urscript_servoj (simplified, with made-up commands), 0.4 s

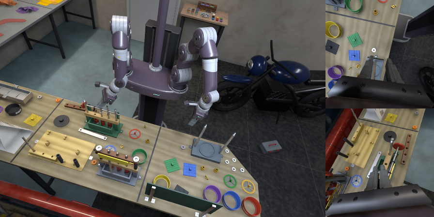R joints -20 -3 42 126 -80 36 -25, 332 -225 229, 30 -51 -81, -86 -50 0, 8. L joints 37 4 17 125 11 41 45, 284 322 273, 0 -17 -99, -100 -1 0, 36. Torso joints 718. Base. Camera 976 208 1132, -64 -6 -77, -25 96 13
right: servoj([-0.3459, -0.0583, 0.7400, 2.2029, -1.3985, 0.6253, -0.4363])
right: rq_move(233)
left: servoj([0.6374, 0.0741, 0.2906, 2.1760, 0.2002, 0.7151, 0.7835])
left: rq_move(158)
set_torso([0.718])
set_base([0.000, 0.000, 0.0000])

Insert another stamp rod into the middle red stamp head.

right: servoj([-0.3451, -0.0638, 0.7313, 2.2143, -1.3878, 0.6148, -0.4480])
right: rq_move(203)
left: servoj([0.6389, 0.0725, 0.2875, 2.1741, 0.1989, 0.7221, 0.7839])
set_torso([0.717])
